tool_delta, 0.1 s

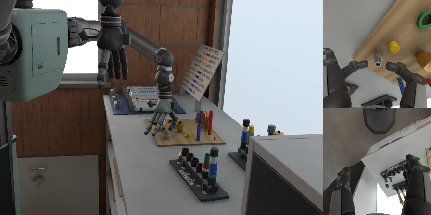R -140 212 1059, 0 100 0, 20 0 98, 126, tips 0 -75 145, 23 74 147, 0 74 147, -23 74 147. L 42 529 1523, 7 99 -13, 68 5 73, 37, tips 0 28 129, 23 -100 131, 0 -27 131, -23 -101 131. Base. Camera 573, 1 27 96, 100 -4 0

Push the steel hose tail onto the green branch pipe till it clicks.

R500500500 L503501519500500500501t500500500i500496496m500500500r500498498 B500500500
